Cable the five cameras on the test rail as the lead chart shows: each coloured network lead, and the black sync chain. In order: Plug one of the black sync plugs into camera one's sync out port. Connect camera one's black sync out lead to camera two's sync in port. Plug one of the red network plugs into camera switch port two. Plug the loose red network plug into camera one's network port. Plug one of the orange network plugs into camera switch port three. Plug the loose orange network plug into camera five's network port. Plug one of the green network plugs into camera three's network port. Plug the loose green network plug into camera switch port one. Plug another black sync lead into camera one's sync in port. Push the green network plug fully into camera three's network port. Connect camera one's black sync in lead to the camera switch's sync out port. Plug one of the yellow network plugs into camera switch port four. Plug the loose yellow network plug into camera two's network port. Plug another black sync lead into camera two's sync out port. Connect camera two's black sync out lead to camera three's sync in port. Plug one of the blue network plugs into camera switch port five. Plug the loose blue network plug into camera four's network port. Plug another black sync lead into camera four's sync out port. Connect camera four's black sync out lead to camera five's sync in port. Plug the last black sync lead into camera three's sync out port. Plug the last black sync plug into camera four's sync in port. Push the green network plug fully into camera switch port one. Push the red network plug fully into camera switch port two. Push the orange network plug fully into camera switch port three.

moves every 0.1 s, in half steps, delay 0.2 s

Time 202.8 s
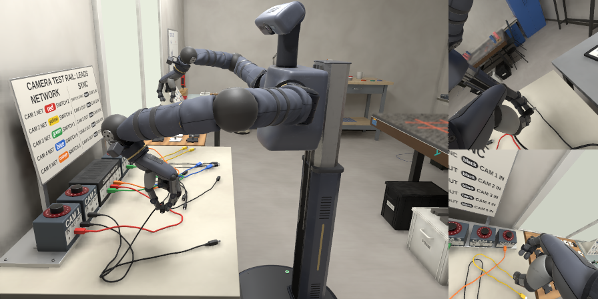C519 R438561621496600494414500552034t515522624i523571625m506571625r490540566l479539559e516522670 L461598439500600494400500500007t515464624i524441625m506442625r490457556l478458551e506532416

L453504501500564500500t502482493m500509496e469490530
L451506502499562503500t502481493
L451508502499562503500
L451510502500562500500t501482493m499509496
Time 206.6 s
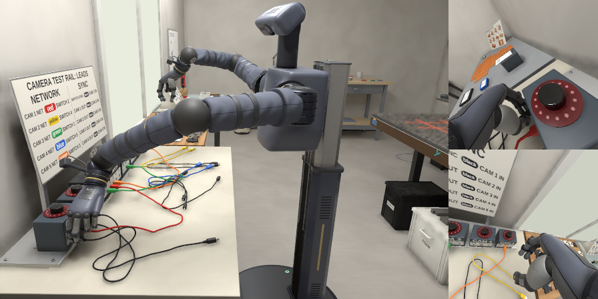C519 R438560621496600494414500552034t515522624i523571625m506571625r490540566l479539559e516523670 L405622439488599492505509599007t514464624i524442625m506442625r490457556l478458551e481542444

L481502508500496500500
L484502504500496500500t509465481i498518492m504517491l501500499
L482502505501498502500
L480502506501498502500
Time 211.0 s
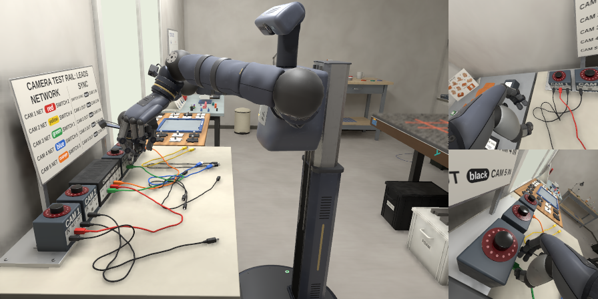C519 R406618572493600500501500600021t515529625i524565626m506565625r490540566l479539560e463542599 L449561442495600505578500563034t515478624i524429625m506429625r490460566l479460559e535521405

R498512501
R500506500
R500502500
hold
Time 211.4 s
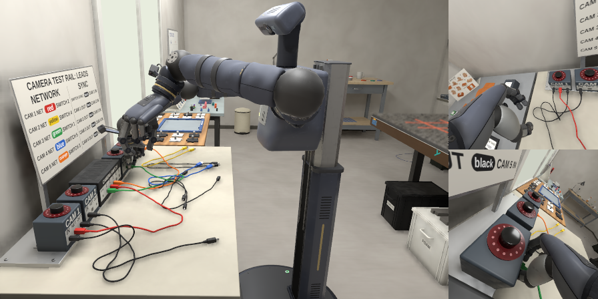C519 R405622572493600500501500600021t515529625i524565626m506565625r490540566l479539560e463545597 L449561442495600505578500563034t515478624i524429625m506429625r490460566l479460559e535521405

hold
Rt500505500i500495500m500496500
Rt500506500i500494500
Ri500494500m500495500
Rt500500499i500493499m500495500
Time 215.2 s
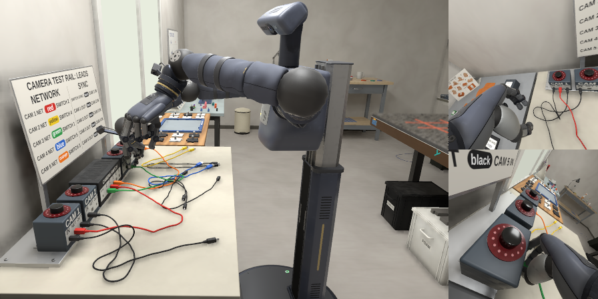C519 R405622572493600501506500600007t515535624i527557626m501557625r490543556l478542551e463547594 L451560442495600505577501563034t515478624i524429625m506429625r490460566l479460559e535521405

R501476502t499491500i499507499m501507499r500500503l500499503
R506464503t500494500i500506500m502505500r500500502 L502498504
R520452503500500500500t500499500m502501500r500500502l501500502
R536444499i500500501r500500502
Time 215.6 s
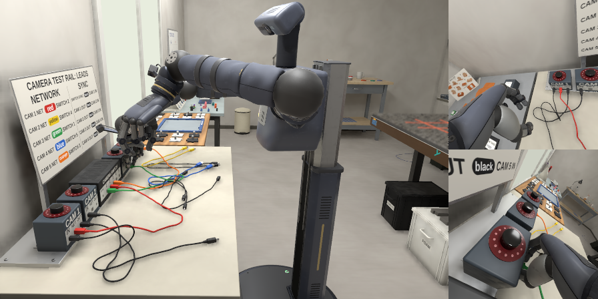C519 R404620572493600500503500600021t515529624i524565625m505565625r490540563l478540556e463544596 L449561441495600505577500563034t515478624i524429625m506429625r490460566l479460559e535521405

R546434498500498500500r500500502 L500500500
R550436496499496498500i500498500l500500501
R534480495499496498500 L504500498
R514532497l500499501
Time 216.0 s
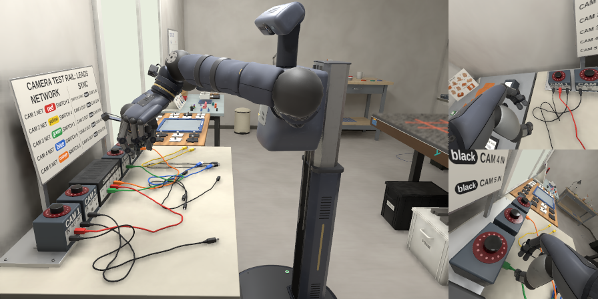C519 R411608572492600500503500600024t515527624i524567626m507566625r490540565l479540558e464535604 L449561442495600505578500563034t515478624i524429625m506429625r490460566l479460559e535521405

R502550499
R497536499 L497500499
R500518500
hold
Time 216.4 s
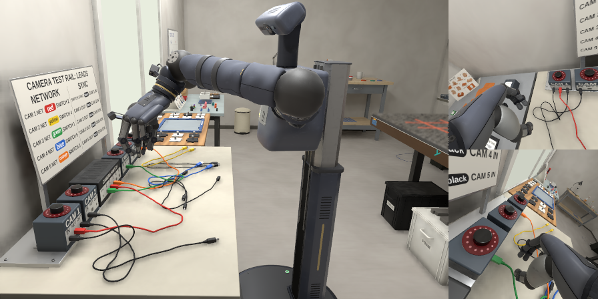C519 R415611572493600500501500600023t515528624i524566625m507566625r490540566l478539559e464536606 L449561442495600505578500563034t515478624i524429625m506429625r490460566l479460559e535521405

hold
hold
R512480518500496500500t500496500i500505500m499504500 L514520504500494500500
R525460539500490500500t500495500i500506500m499505500 L532538508500484500500
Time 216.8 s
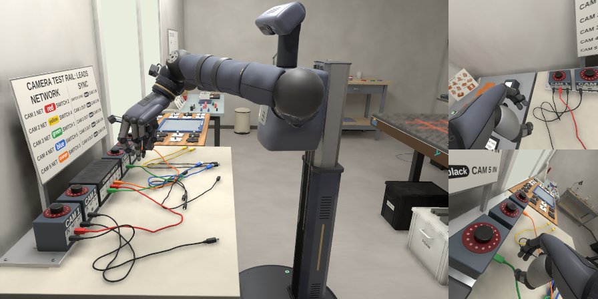C519 R416612572493600500501500600023t515528624i524566625m507566625r490540566l478539559e464537606 L450560442495600505578500563034t515478624i524429625m506429625r490460566l479460559e535521405

R534444554500478500500 L537542510500464500500
R535436561500466500500m500502500 L533536510499446498500e468480513
R528434564500458500500e543440593 L528532510499436498500e454470520
R523438565502454499500 L525530509499432498500e449472523
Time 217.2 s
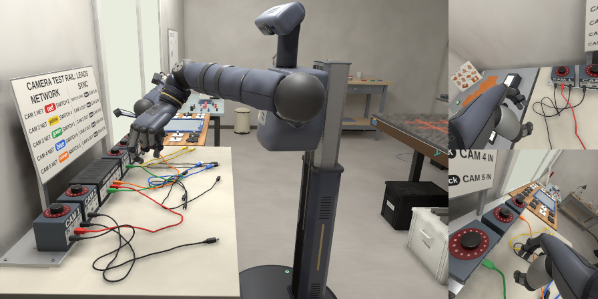C519 R420605578493600499493500600032t515523624i524571625m506570625r490540566l478539559e466530616 L455567443494600505568500573034t515478624i524429625m506429625r490460566l479460559e535523405

R523438560502452499500 L523530506500432500500e446478527
R522438558502452499500 L523528506500432500500e448484526
R521438559500450500500 L523526506500432500500e449488528
R519438560499450498500 L522526506499432498500e452494526
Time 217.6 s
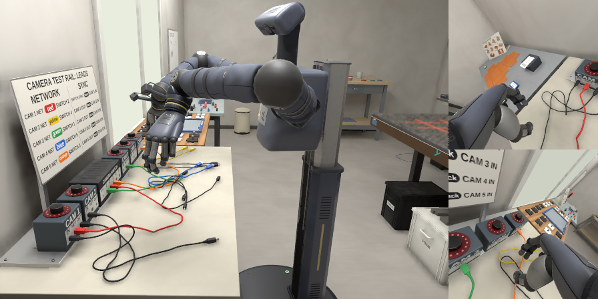C519 R425591592493600497460500592033t515523624i524571625m506571625r490540566l478539559e477519636 L460574444493600502526500597034t515478624i524429625m506429625r490460566l479460559e525517409

R520436562499452498500 L519526506499432498500e458498523
R520436562502454499500 L519524506502432499500e465504519
R522436561502460499500 L519524506502432499500e473508512
R523436560500466500500 L520524503500432500500e478510510
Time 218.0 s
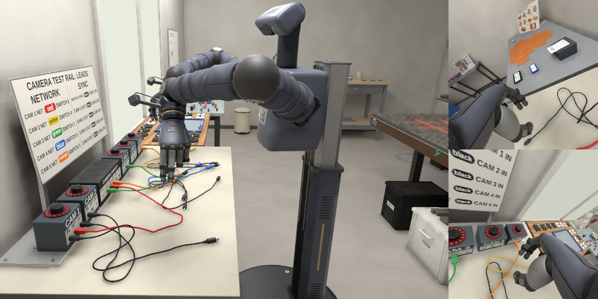C519 R430577605495600495430500571033t515523624i524571625m506571625r490540566l478539559e495516656 L465579445493600498475501597034t515478624i524429625m506429625r490460566l479460559e515516415

R523442556500478500500 L518524504500432500500e483512507
R521450548 L519524506500432500500e488512504
R512472527 L518524504500432500500
R502490508 L517522502500432500500
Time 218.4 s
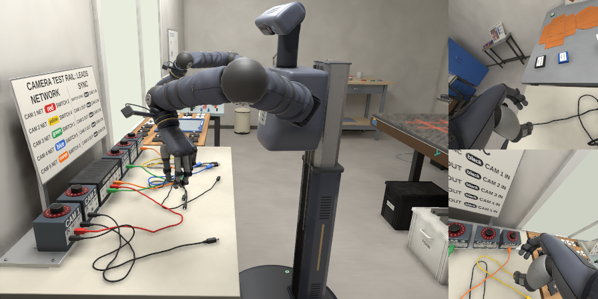C519 R435564618496600494414500552033t515523624i524571625m506571625r490540566l478539559e513521668 L469585446495600495431500572034t515478624i524429625m506429625r490460566l479460559e510518417

L517522502502432499500
L518524504502432499500
L520524503500432500500
L520522503500432500500e525512482
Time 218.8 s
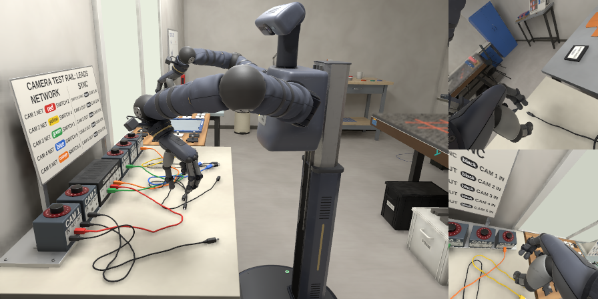C519 R436560621496600494414500551033t515523624i524571625m506571625r490540566l478539559e516522670 L473589447498600493404500529034t515478624i524429625m506429625r490460566l479460559e510522416

L518522504500432500500
L518522504501432502500
L520524503500432500500
L520524503500432500500
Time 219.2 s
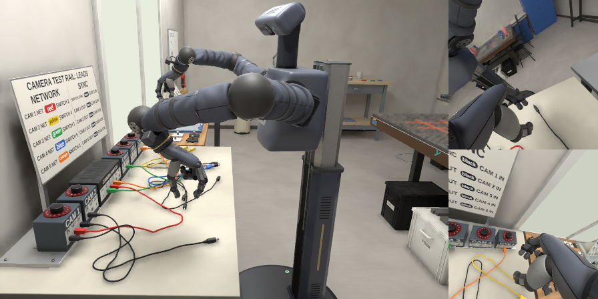C519 R436560621497600494414500551033t515523624i524571625m506571625r490540566l478539559e515522670 L477594448502600493402500479034t515478624i524429625m506429625r490460566l479460559e515525412

L521524505501434502500e559534470
L521524505501434502500
L522526502500432500500
L522526502502432499500
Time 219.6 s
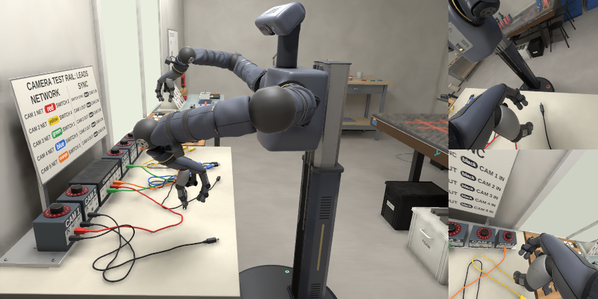C519 R436560621497600494414500551033t515523624i524571625m506571625r490540566l478539559e515522670 L482600449505600494425500434034t515478624i524429625m506429625r490460566l479460559e525531406

L522528504503432501500
L522528504501434502500
L522530504498434501500
L521534505500434500500
